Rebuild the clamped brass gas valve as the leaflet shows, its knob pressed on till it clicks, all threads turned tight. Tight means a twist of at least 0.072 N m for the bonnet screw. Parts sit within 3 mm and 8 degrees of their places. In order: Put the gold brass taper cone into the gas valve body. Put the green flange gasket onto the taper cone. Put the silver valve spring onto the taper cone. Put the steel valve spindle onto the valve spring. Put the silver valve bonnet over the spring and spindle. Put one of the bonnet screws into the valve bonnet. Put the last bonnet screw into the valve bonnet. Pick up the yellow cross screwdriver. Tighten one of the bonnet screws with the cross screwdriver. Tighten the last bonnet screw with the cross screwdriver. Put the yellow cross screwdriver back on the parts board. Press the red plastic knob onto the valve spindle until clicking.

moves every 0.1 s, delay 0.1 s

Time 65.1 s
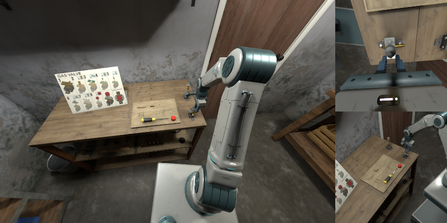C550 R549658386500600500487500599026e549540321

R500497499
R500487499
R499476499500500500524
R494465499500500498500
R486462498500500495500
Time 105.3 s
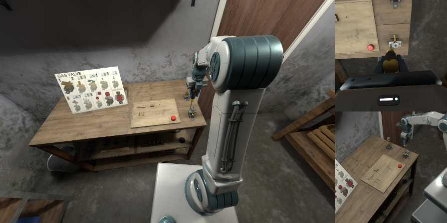C550 R536622384501600500600499494033e531528303

R498504501501566501500
R499504501501566501500
R499504501501566501500
R498504502501566500500
R499504503500566500500e484503503
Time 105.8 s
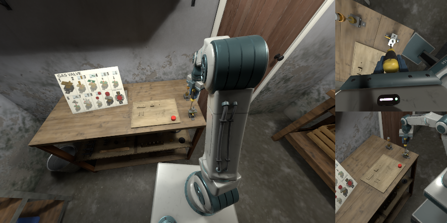C550 R536622384500600500538500408033e526529304

R499504503500566500500
R499503502501566500500
R500503502501566500500
R500503502501566500500
R501503503500562500500
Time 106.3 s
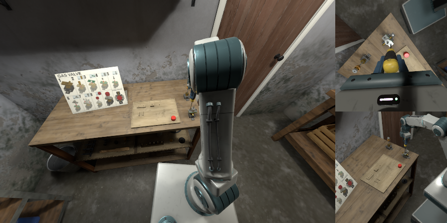C550 R536622385500600500433500426033e519531305

R500503502500541500500
R500503500501518500500
hold
hold
hold
